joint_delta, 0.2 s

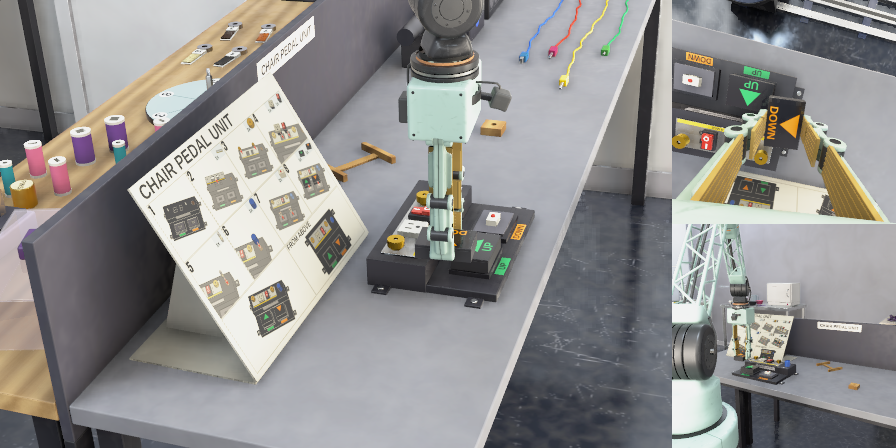R joints -29 36 111 1 33 22, 655 344 99, 0 1 -100, -9 100 1, 54. Torso joints 97. Camera 274 1689 864, 33 -82 -47, -94 -35 -6

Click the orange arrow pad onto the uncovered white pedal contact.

R523489526495488667490
